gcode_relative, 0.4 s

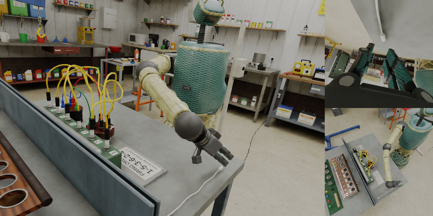R 774 342 64, -62 47 -63, -61 -79 0, 34. Base. Camera 1484 376 467, -87 -36 -34, -42 90 11

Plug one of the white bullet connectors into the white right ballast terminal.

G91 G1 X0.6 Y5.3 Z-6.4 A0.4 B0.7 C0.3 S33.8
